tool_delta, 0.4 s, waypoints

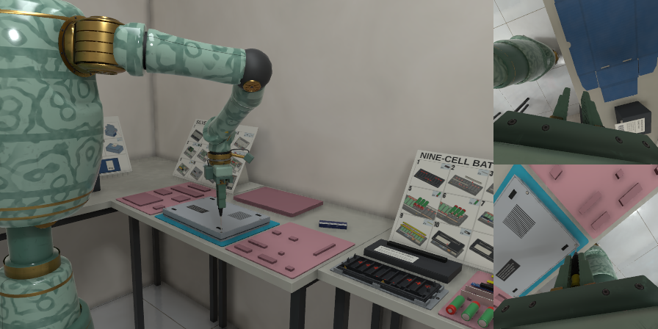R -71 384 1166, 3 100 1, 27 1 -96, 12. L -761 307 1357, 0 100 1, -25 -1 97, 22. Base. Camera 506, 0 22 97, 100 -1 0

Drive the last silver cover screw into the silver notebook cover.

R501499501503499389488 L500500500 B500500500
